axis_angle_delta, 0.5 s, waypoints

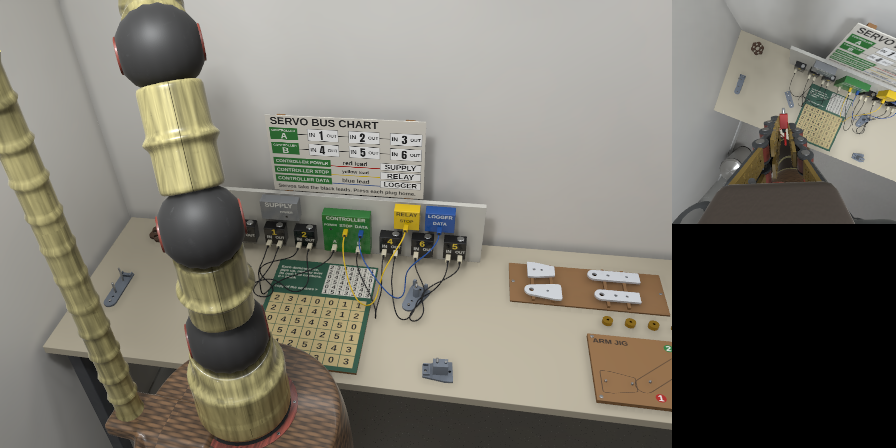R 506 301 593, 15 9 -99, 49 -87 -1, 12. Base. Camera -543 -373 1264, 74 24 -63, 27 -96 -5

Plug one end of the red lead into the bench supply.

position: 2.5 -19.0 -2.5; rotation: -0.24 -0.04 0.97 3.2; gripper: 0.0
base: 0.0 0.0 0.0
